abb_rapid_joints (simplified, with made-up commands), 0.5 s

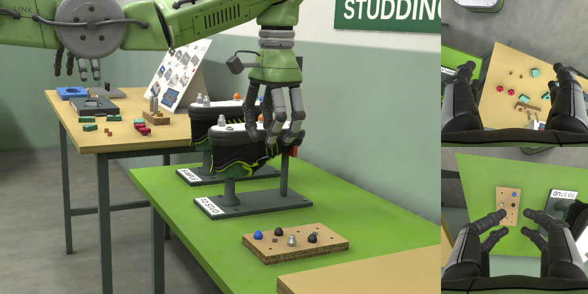R joints 25 -17 89 38 125 142 23, 464 -375 966, 0 1 -100, 23 97 1, 27, tips 18 -21 147, 18 23 147, -18 19 146, -18 -19 147. L joints 21 -9 82 45 105 165 -6, 484 350 1006, 0 0 -100, 0 100 0, 126, tips 18 74 147, 18 -74 147, -18 -74 147, -18 74 147. Torso joints 740. Base. Camera -193 -936 1159, 67 70 -24, 73 -69 2
T_ROB_R: MoveAbsJ [25.2,-16.9,89.1,37.6,125.2,141.8,23.2], v10, fine, tool0;
T_ROB_R: g_MoveTo 27.3;
T_ROB_R: Set_thumb [18.4,-20.6,146.8];
T_ROB_R: Set_index [18.4,22.7,146.6];
T_ROB_R: Set_middle [-18.4,19.1,146.4];
T_ROB_R: Set_ring [-18.4,-19.2,146.8];
T_ROB_L: MoveAbsJ [20.8,-9.2,82.2,45.3,104.8,165.0,-5.8], v10, fine, tool0;
T_ROB_L: g_MoveTo 126.1;
T_ROB_L: Set_thumb [18.4,74.0,146.6];
T_ROB_L: Set_index [18.4,-74.1,146.5];
T_ROB_L: Set_middle [-18.4,-74.1,146.5];
T_ROB_L: Set_ring [-18.4,74.1,146.5];
Set_torso [739.9];
Set_base [0.0,0.0,0.0];

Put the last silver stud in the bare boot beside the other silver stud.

T_ROB_R: MoveAbsJ [32.3,-11.1,79.6,28.8,139.2,119.9,-31.6], v200, fine, tool0;
T_ROB_R: g_MoveTo 23.9;
T_ROB_R: Set_thumb [18.4,-19.2,147.0];
T_ROB_R: Set_index [18.4,20.3,146.7];
T_ROB_R: Set_middle [-18.4,18.9,146.3];
T_ROB_R: Set_ring [-18.4,-19.4,146.2];
